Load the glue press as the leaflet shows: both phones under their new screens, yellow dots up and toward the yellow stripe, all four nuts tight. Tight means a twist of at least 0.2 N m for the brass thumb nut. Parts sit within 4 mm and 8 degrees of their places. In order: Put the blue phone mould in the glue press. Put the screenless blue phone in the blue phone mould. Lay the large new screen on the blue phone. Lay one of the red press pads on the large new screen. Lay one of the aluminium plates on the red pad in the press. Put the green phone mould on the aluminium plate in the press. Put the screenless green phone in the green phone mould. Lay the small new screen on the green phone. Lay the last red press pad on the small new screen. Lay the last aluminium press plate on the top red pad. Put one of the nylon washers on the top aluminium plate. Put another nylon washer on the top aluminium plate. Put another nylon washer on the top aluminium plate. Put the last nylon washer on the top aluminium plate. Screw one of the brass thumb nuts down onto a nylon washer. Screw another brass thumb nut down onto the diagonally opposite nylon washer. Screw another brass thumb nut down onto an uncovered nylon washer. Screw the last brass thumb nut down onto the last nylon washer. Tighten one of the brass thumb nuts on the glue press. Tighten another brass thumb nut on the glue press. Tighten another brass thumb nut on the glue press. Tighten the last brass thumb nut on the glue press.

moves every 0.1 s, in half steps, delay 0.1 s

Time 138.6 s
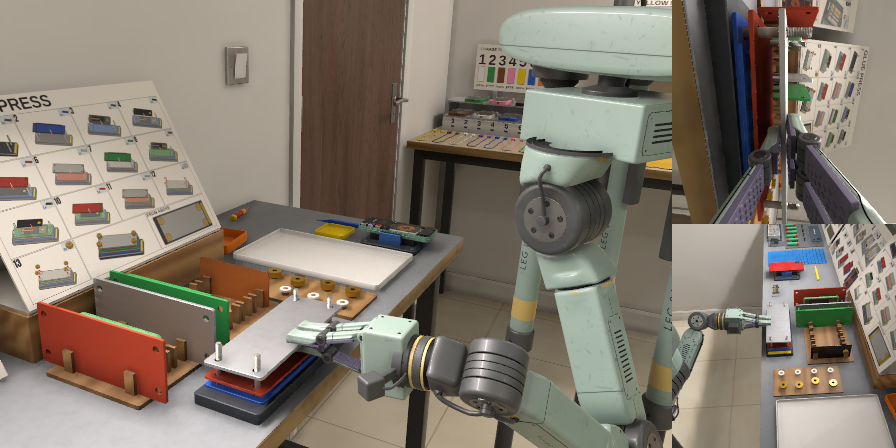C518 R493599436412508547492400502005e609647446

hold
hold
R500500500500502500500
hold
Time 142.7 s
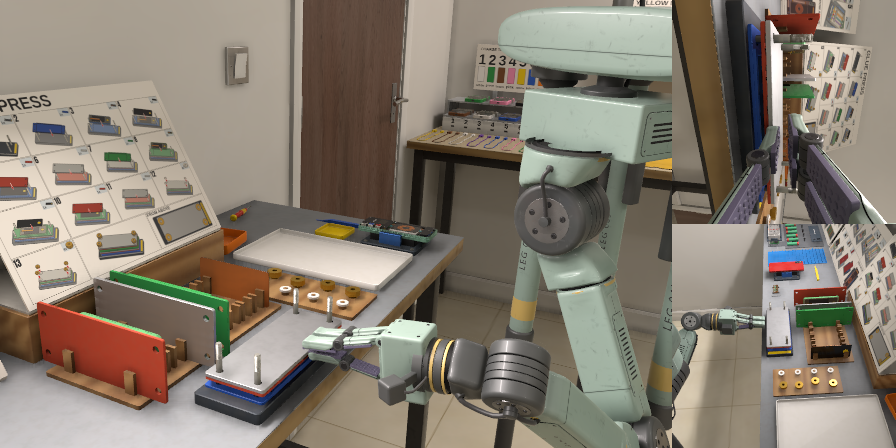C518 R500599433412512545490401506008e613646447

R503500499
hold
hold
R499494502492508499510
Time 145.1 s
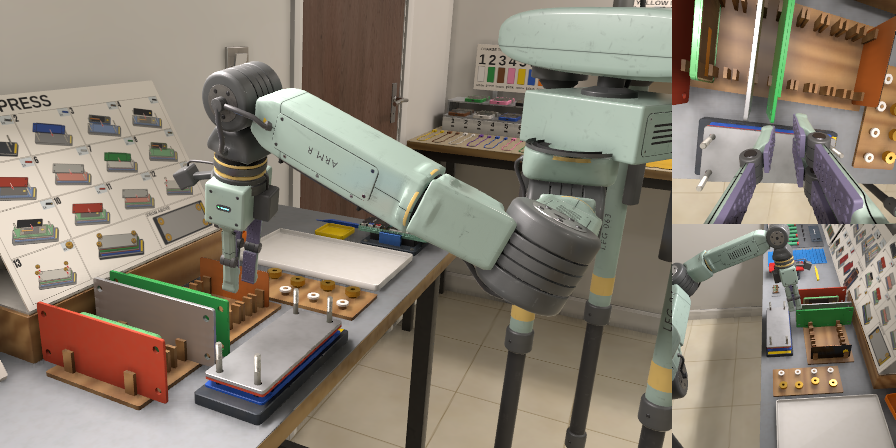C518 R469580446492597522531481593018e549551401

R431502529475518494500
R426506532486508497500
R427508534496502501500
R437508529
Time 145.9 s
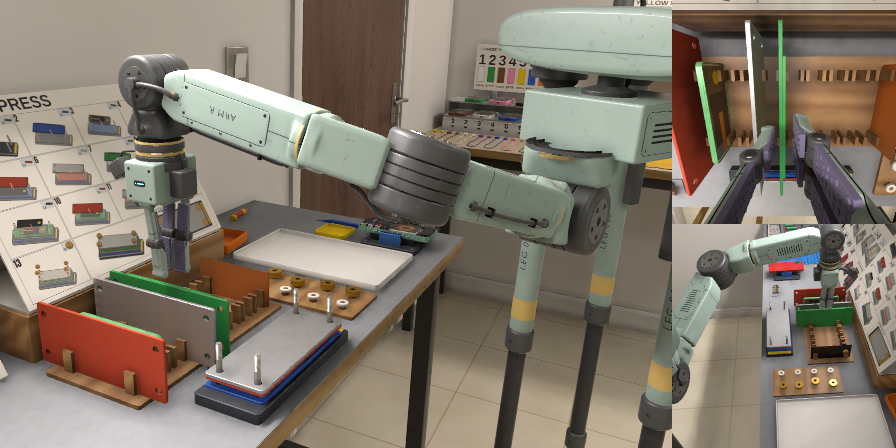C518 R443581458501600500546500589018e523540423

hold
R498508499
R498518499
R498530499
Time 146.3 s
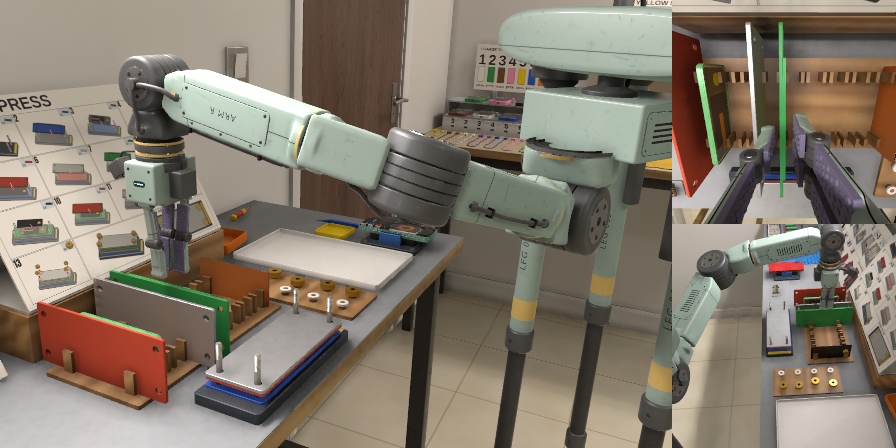C518 R443582458501600500546500589018e523540423

R498538499
R498532499
R500524500
R500512500
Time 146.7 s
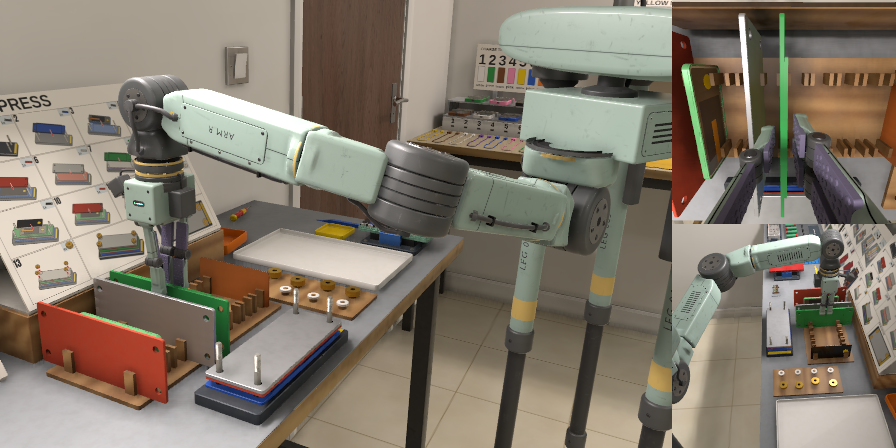C518 R442589458501600500545500589018e523543422

hold
hold
R500498500499500502482
hold
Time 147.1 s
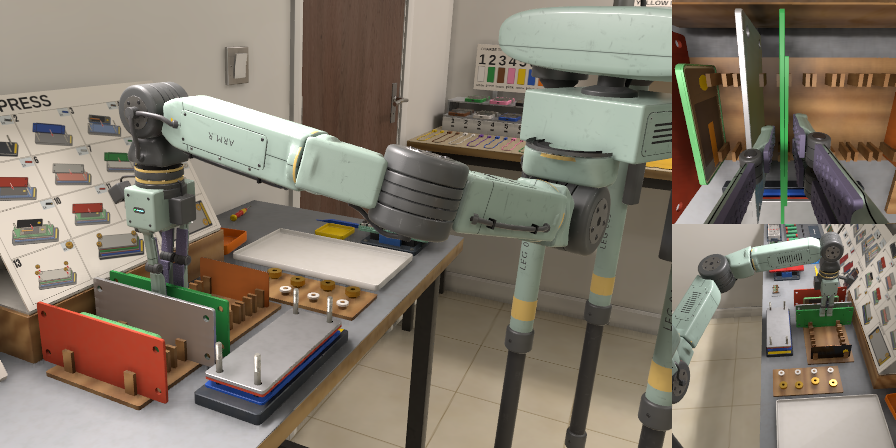C518 R442590458501600500545500589018e523544421

hold
hold
hold
hold
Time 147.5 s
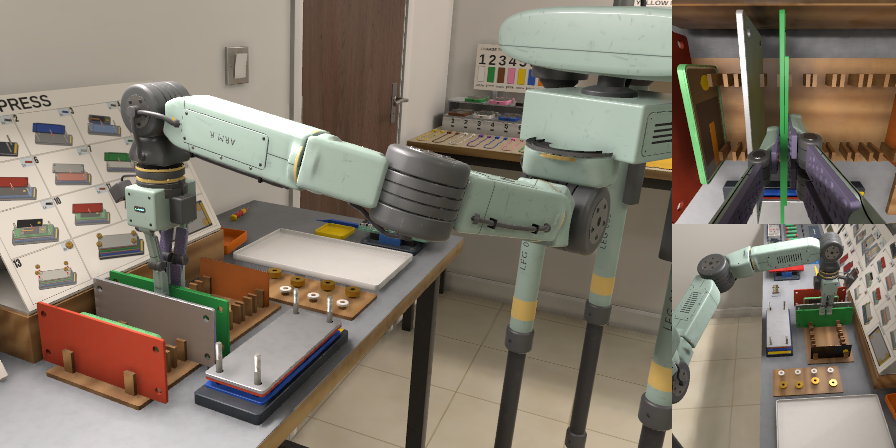C518 R442590458500600499545501589007e524544421

hold
hold
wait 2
R500492500
R500480500
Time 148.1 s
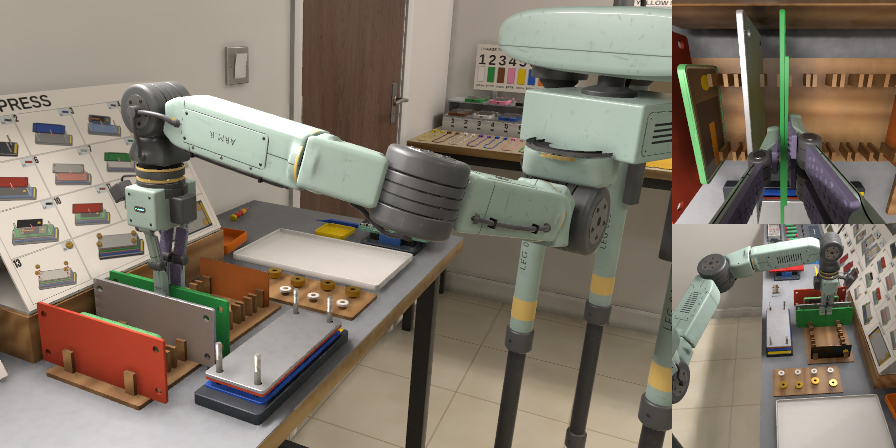C518 R442590458500600499545501589006e524544421

R500464500
R502454501502500501500
R510446497503500505500
R523440489506500513500
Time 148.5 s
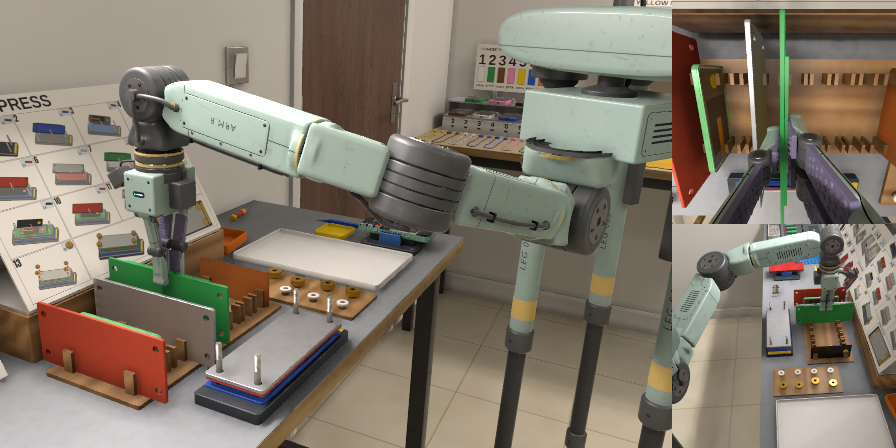C518 R442584457500600500545500589006e524541422

R544430477513500523500
R562426466521500532500
R572428463526496536500
R569440464530492531500
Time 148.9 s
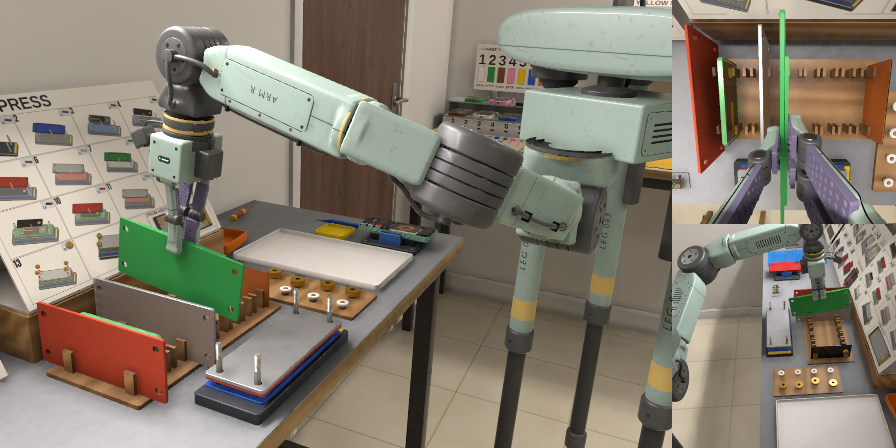C518 R451570454484598508545500589006e538537411

R560464474537484521500e595554439
R552486477544476513500
R549498481551474507500
R546500482551472507500
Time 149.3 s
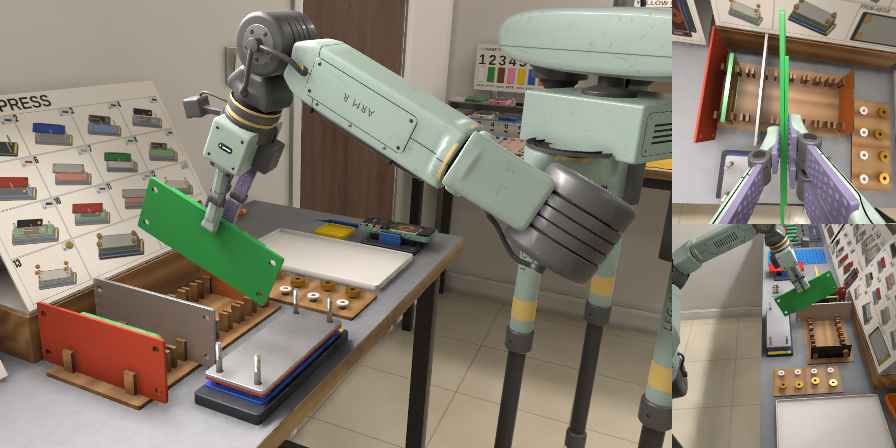C518 R462561448466590526538489592006e560547397

R546504482551472507500
R544512483549472506500
R544520483551472505500
R542526482551474507500
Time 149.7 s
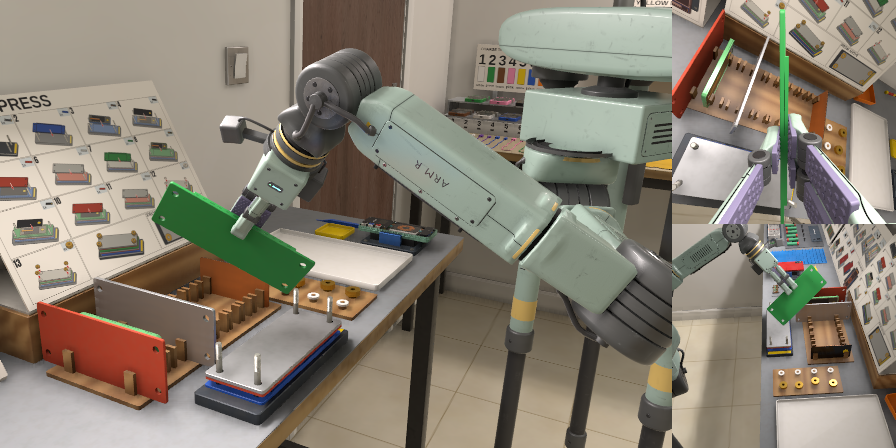C518 R472562444454575547521457588006e577565391

R542528482549474506500
R541528484549472506500
R541530484549472506500
R539534486549474506500
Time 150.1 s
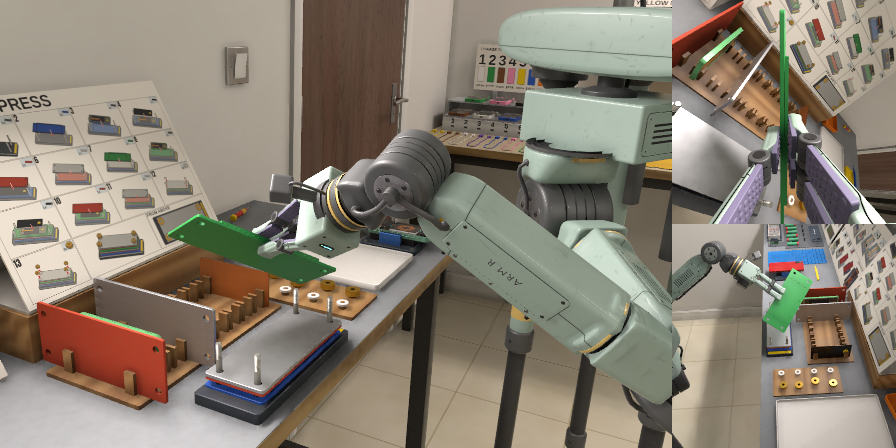C518 R481567441440553560507429570006e595588393

R537538485549474506500
R534540486547474505500
R527546488545474505500
R520550492542476506500
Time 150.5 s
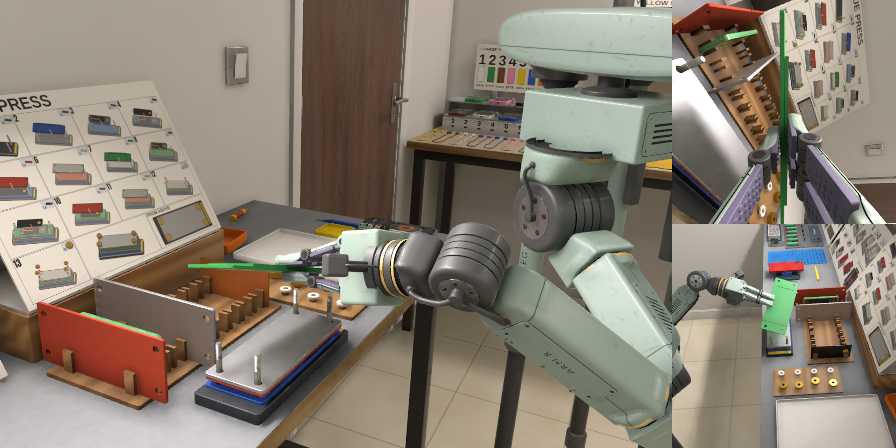C518 R490576437424524560499407537006e611612407

R510556497539478505500
R504558499535480503500e517590607
R501548503525486502500e507566587
R499536502518490502500e506542563
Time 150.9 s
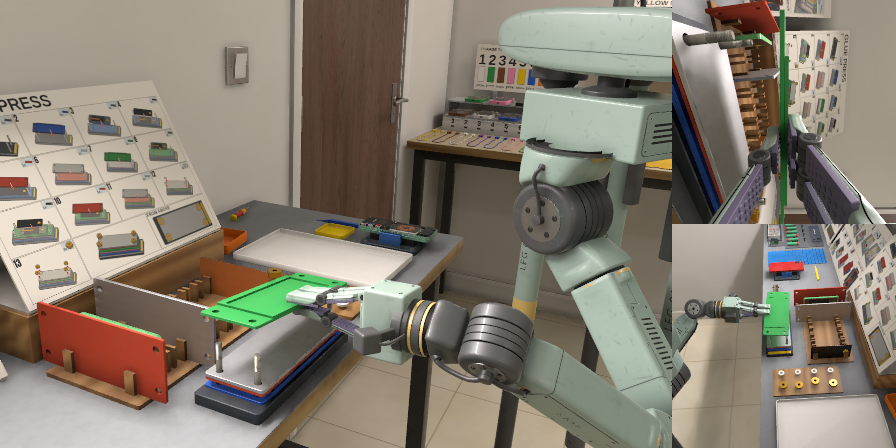C518 R493587436413505550499400508006e618633428

R500520500e504518531
R500506500e501504509
Re501498498
R500500500500500500500
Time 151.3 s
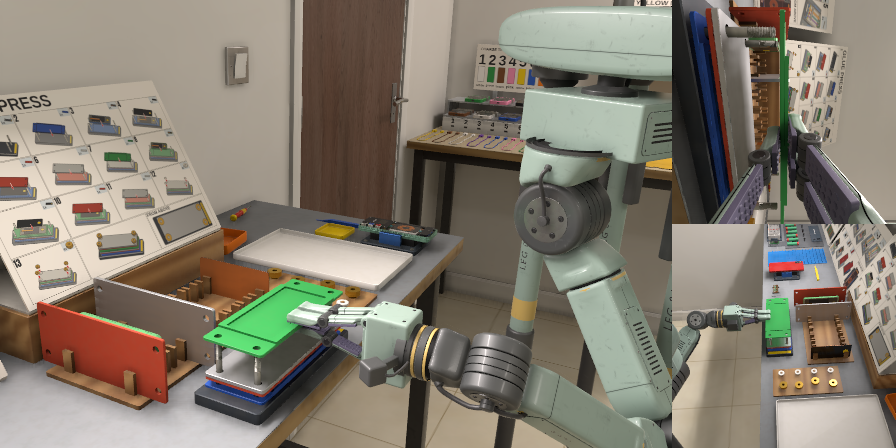C518 R493592436411500546500400500006e619639437

hold
R500500500
R500502500502498501500
R500506500
R500510500
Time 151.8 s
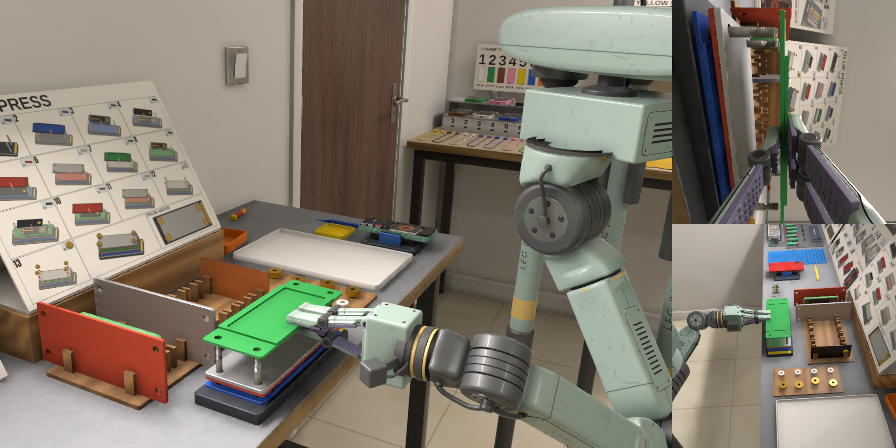C518 R493593436411500545500400500006e619639437

R500512500498500499500
R500510500496500494500
R500510500494500492500
R500510500495500490500
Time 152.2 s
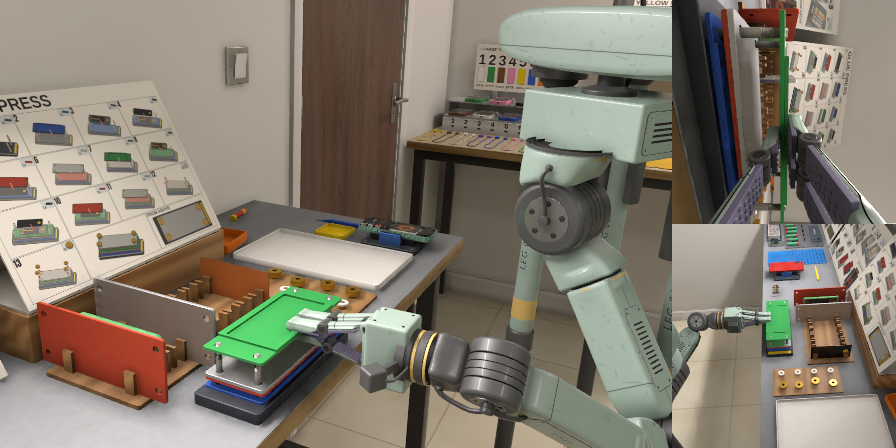C518 R493595436411503545497400502006e620639438

R500510500495500490500
R500508500495500490500
R500510500496500492500
R500510500
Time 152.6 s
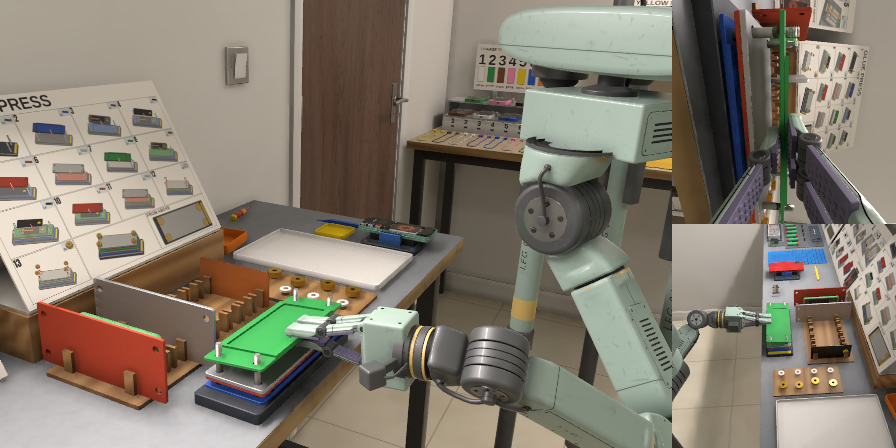C518 R493597436411511545490401505006e622635433

R500510500
R501508498
hold
R500500500
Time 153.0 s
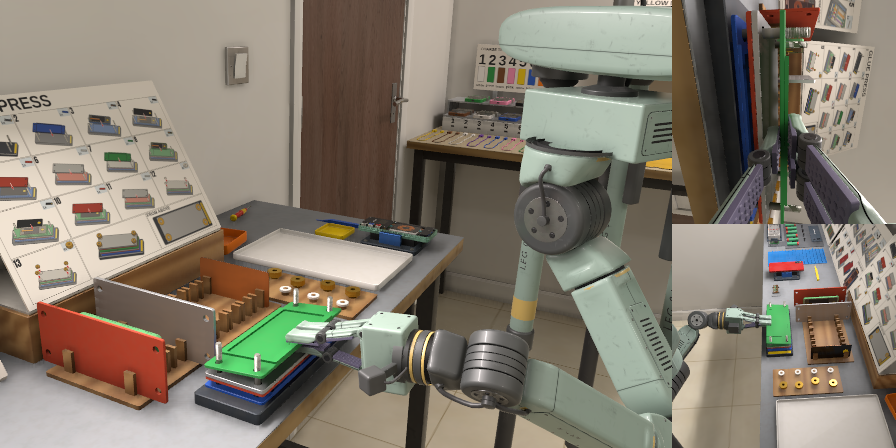C518 R493599436411512545489401506006e622635434

hold
R499498502500500500514
R500500500500500500504
hold
R508500496
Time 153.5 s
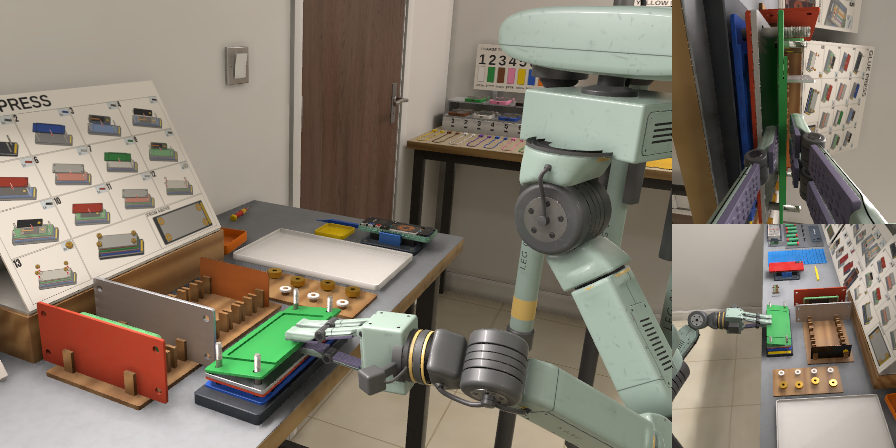C518 R493599436412512545489401506011e622635433

R518498491
R530496485
R536494481
R534494482
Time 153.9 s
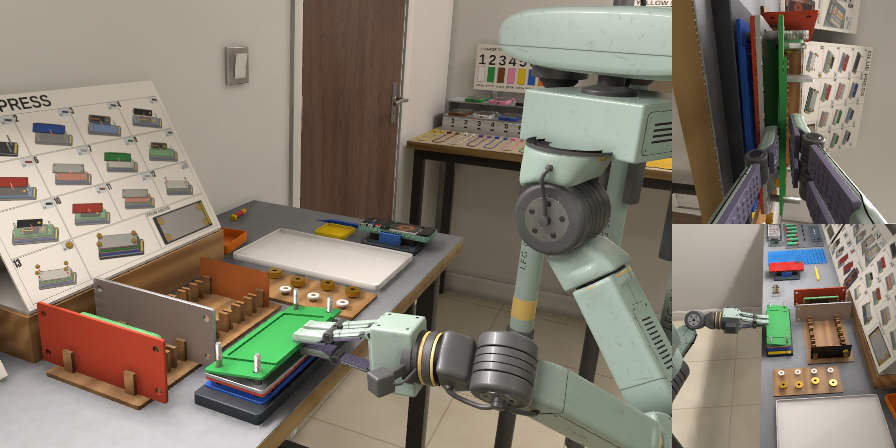C518 R496598435411512545489401505010e624635435

R525498487
R513500494
hold
hold
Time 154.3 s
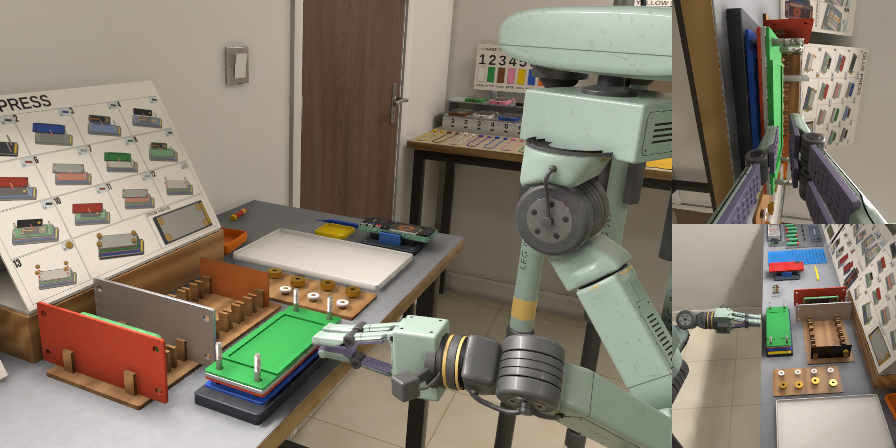C518 R501598432411512545489401506010e628634437

R498494499492508499508
R497486497484516499500
R493478496473526497500
R491472495466534495500
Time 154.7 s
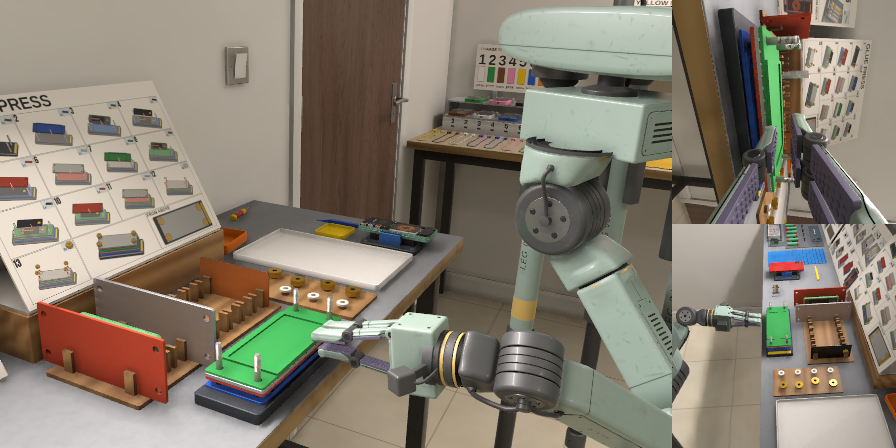C518 R501596432414515549489401512017e626632432

R487468496461538495500
R480468495460536495500
R471470499458536492500
R462472500458532488500
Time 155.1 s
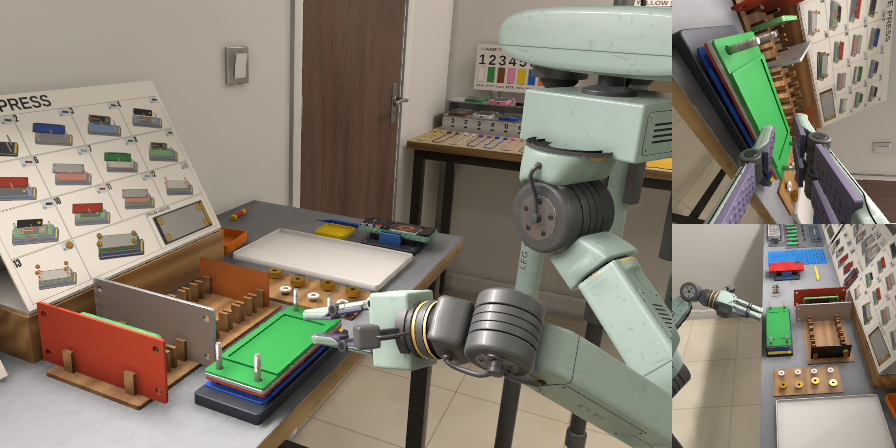C518 R499591431428531562492407537018e617615411

R456474500458532488500
R454474499456532487500
R454476499458530486500
R451476500456530485500
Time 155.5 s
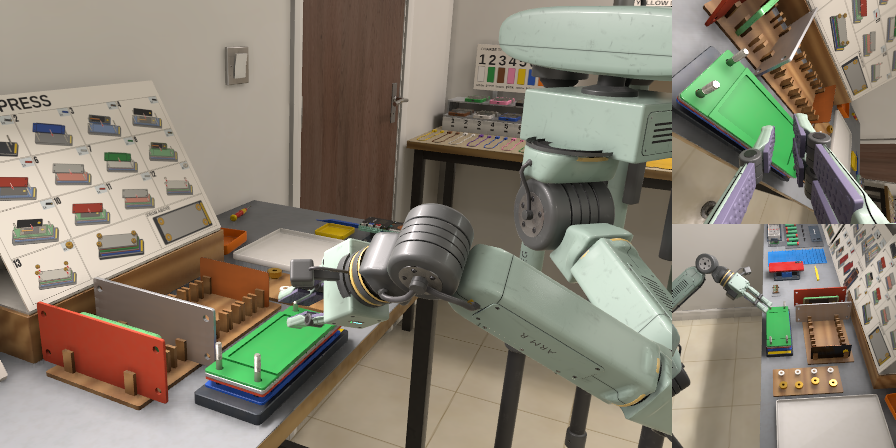C518 R490584430450559563498426568018e600591395

R445480500456532487500
R439486500456532487500
R432494500456532487500
R429500499456530487500
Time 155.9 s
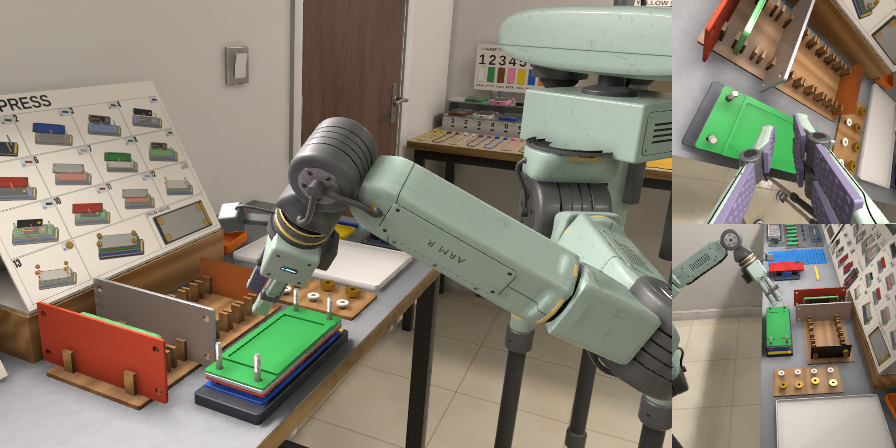C518 R480580430468579552509447585018e578569391

R426502500456530487500
R426502500456530487500
R424502500454532487500
R423502502456530487500e394434570
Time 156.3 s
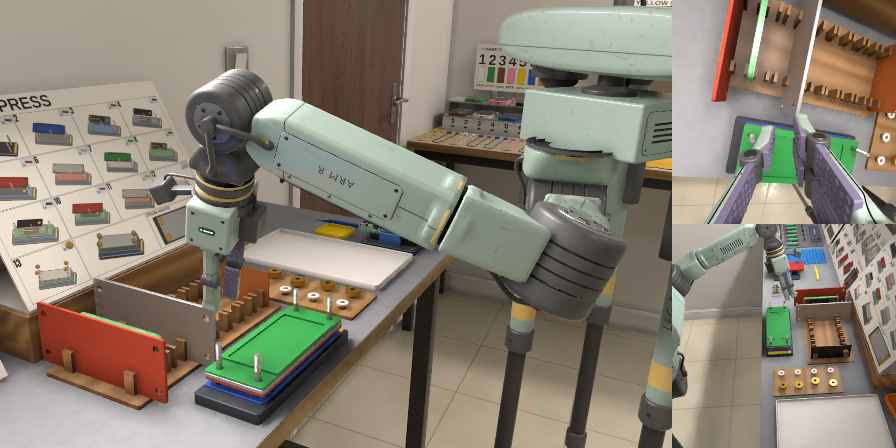C518 R465580431487594530525474593018e553552398

R415504507463526490500e404440577
R410504512473518493500
R407510519484508497500
R413520526494502500500
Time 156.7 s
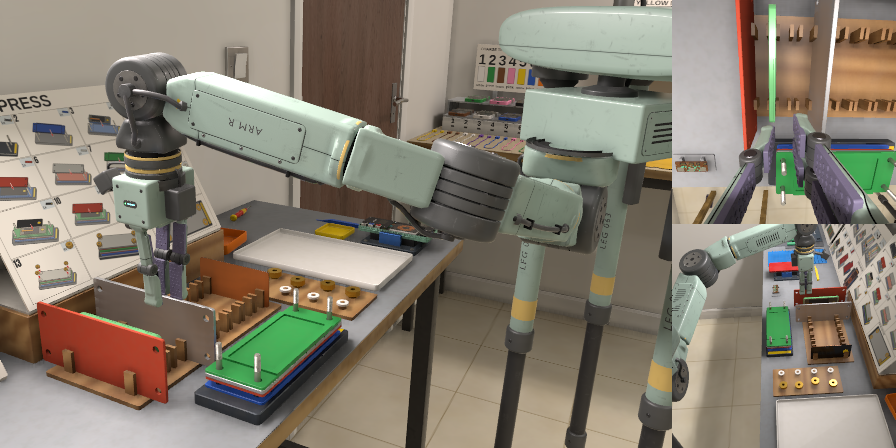C518 R448580432500600505544496590018e532540415

R436530521
R465532509
R488522498
hold
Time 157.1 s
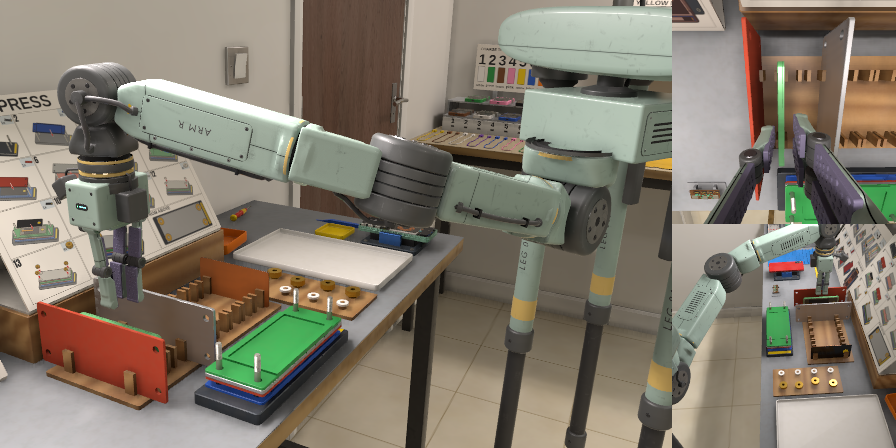C518 R432584437501600500546499589018e519542427

hold
R500502500
hold
R500502500
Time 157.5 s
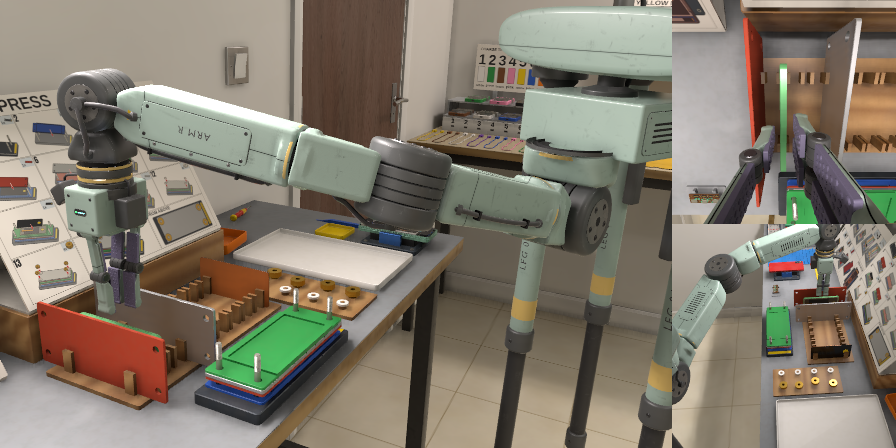C518 R432585436500600500545500589018e519543426

hold
R500502500
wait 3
R500508500
R500518500
R501532498
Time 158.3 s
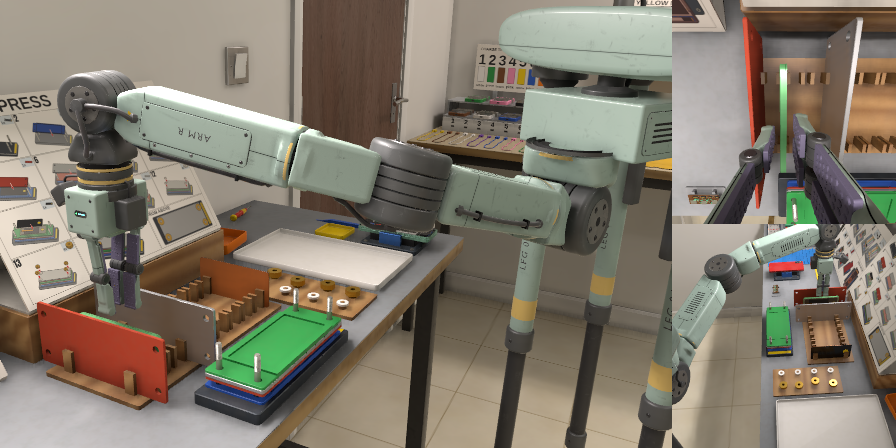C518 R432586436500600500545500589018e520543426

R501540498
R501534498
R500524500
R502512501
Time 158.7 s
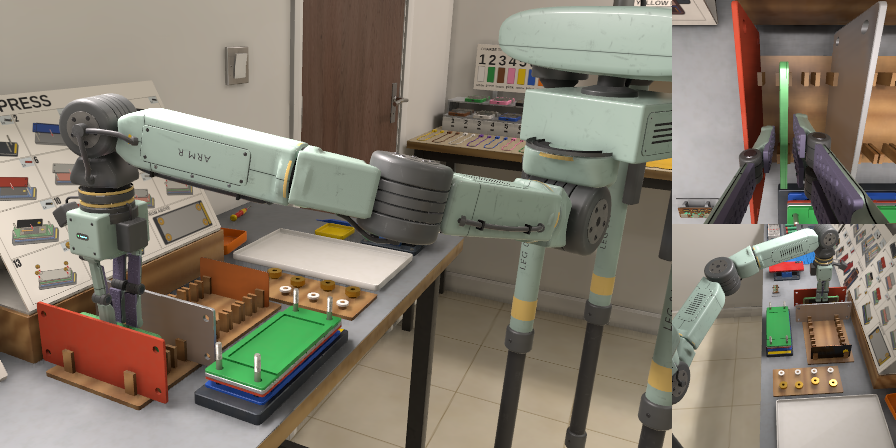C518 R432593436500600500545500589018e520547424

hold
hold
R500498500499500502482
hold
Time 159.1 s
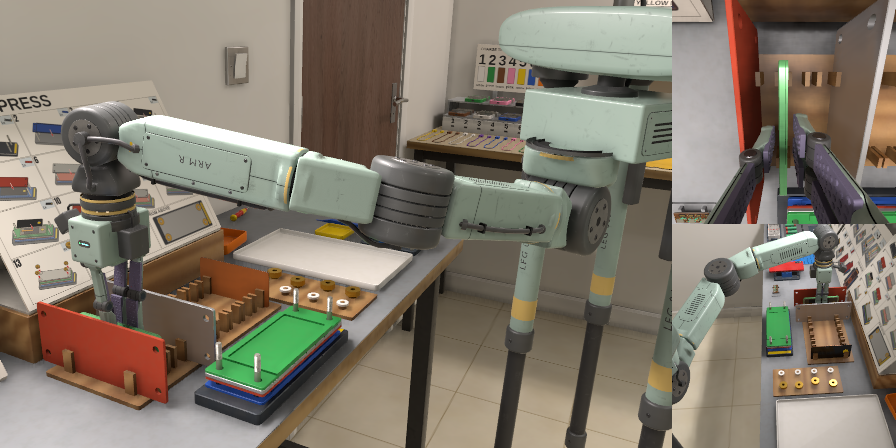C518 R432594436500600500545500589018e520547423

R500500500500500500500
hold
hold
hold
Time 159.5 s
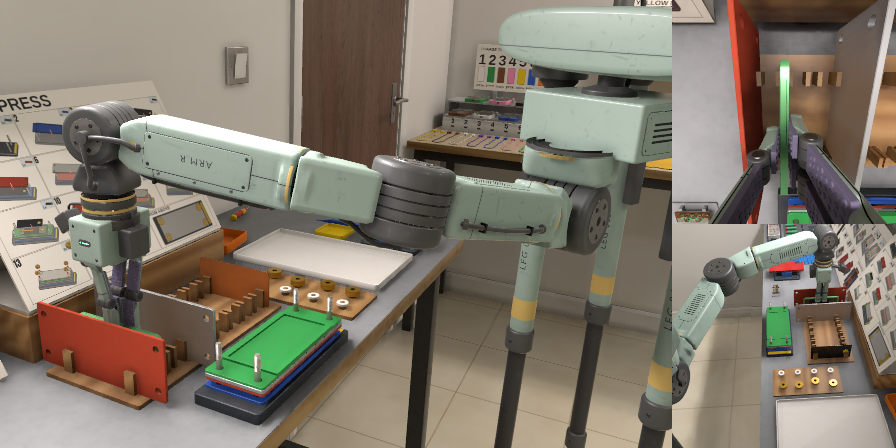C518 R432594436500600500545500589007e521547423

hold
hold
R499492502
R499480502
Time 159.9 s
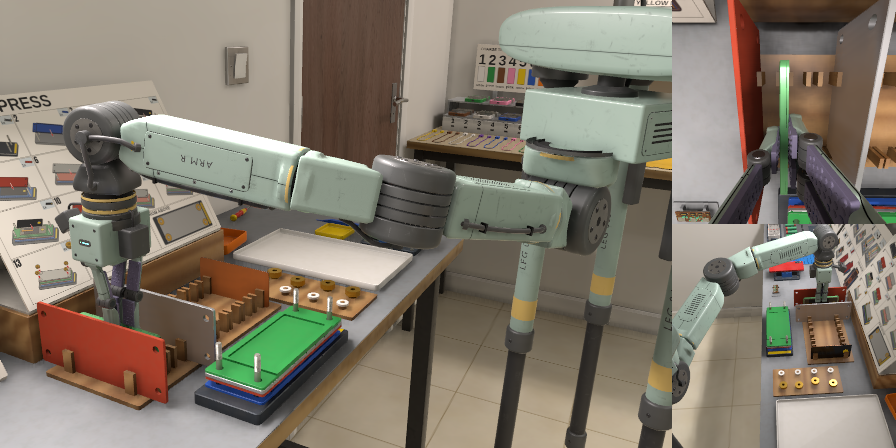C518 R432594436500600499545501589007e521547423

R499464502
R504452501502500501500
R511444498504500506500
R522438491509502511500
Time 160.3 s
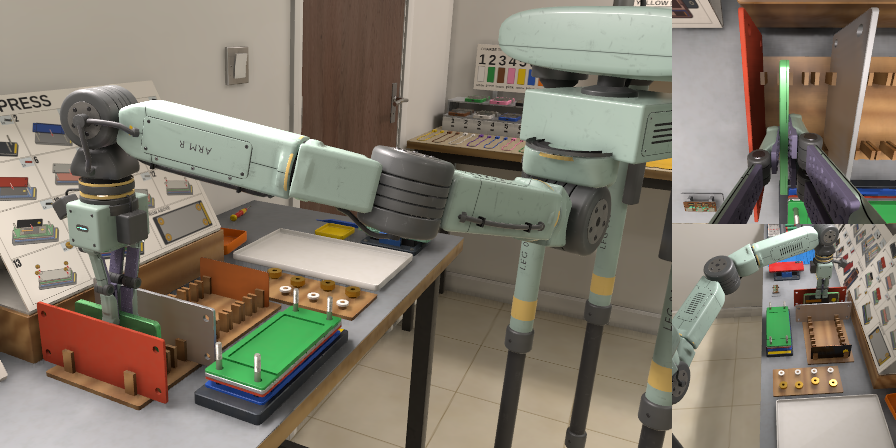C518 R432588436500600499545501589007e520544424

R544430477515502524500
R560424465520500534500
R573430465526494536500
R572444476531490532500
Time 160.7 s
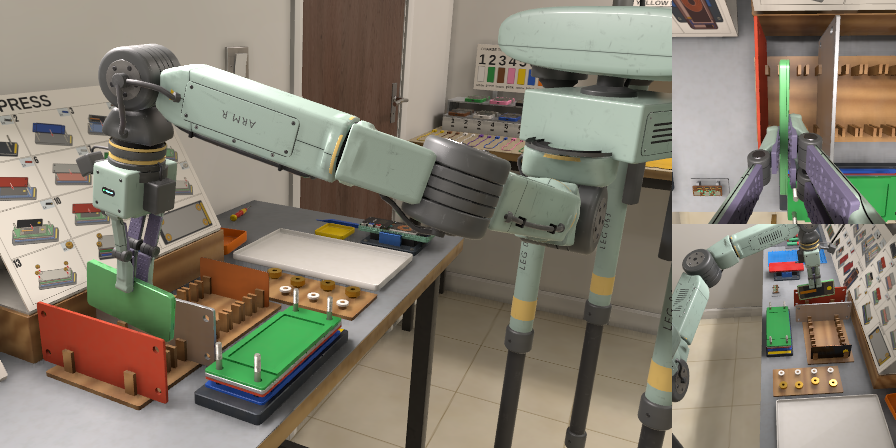C518 R440575432483598508546501589007e536540412

R565468488539482522500
R561486495547476512500
R559496501551474507500
R556498502551472507500
